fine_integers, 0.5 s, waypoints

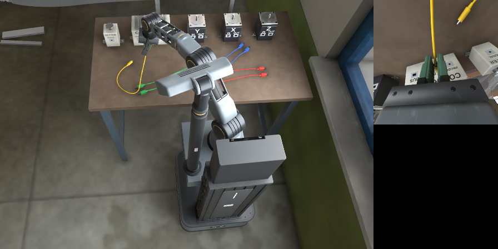R 546 332 950, 18 17 -97, 5 98 18, 11. Base. Camera -526 281 2163, 45 -7 -89, -11 -99 3
54555,33165,94967,1004,29540,2689,1135,0,0,0

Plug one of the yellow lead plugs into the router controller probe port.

56098,32866,92799,514,29530,2909,0,8,0,-1
